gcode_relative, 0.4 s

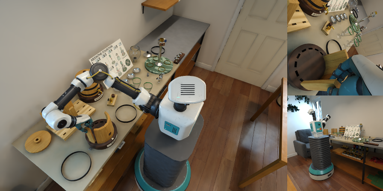R 346 -416 1034, 0 30 -95, -97 -22 -7, 9, tips 15 34 125, 21 59 125, 4 58 125, -10 40 66, -22 39 60. Base. Camera 608 90 1857, -59 -33 -74, -51 86 3

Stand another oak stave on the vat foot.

G91 G1 X-12.4 Y-2.6 Z-13.4 A-0.4 B0.2 C1.5 S0.0
